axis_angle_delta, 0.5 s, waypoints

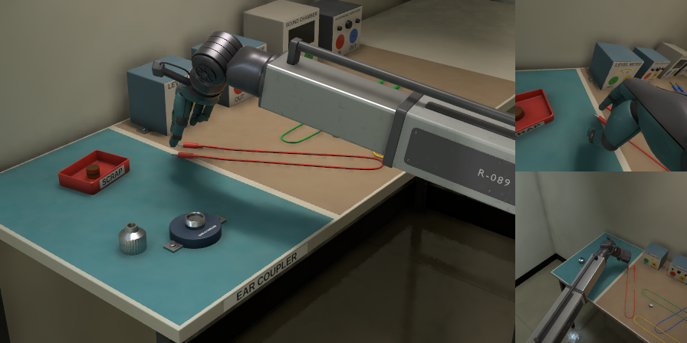R 832 -164 67, 31 14 -94, 42 -91 0, 19, tips 15 21 122, 15 74 123, 6 35 86, -8 31 77, -18 33 68. Base. Camera 214 1041 695, 31 -83 -47, -94 -35 0

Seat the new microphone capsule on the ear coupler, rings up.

position: -15.2 -12.7 -0.3; rotation: 0.03 0.00 -1.00 12.5; gripper: 1.8; thumb: 0.0 0.0 0.0; index: 0.0 0.0 0.0; middle: 0.0 0.1 0.1; ring: 0.0 0.0 0.1; little: 0.0 0.0 0.3
base: 0.0 0.0 0.0
